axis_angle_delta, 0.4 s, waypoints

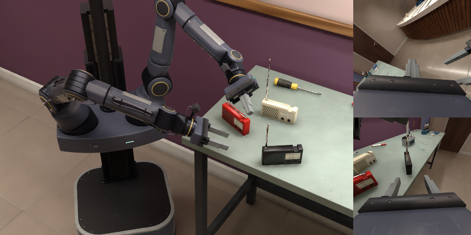R 489 380 111, 28 89 -37, 96 -26 10, 64. L 490 460 229, 96 4 -27, -15 -75 -65, 0. Camera 1822 13 1316, -77 12 -62, 17 98 -3

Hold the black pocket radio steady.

right position: 1.2 8.1 -3.9; rotation: 0.90 0.30 0.32 11.9
left position: 3.0 1.1 -0.3; rotation: 0.93 -0.09 0.35 4.1
